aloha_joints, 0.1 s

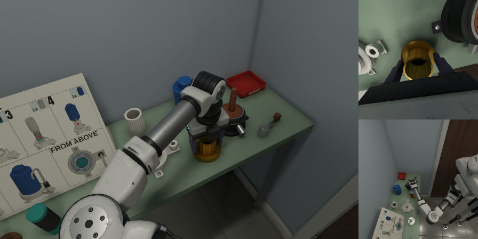R joints -42 96 84 116 82 93 -60, 660 -125 37, 1 0 -100, -25 -97 0, 76. Torso joints 535. Camera 349 152 601, 58 -35 -73, -58 -81 -7
[-0.731, 1.674, 1.461, 2.025, 1.436, 1.620, -1.046, 0.69, 0.535]

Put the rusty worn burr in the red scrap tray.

[-0.730, 1.704, 1.419, 2.012, 1.391, 1.646, -1.041, 0.69, 0.535]
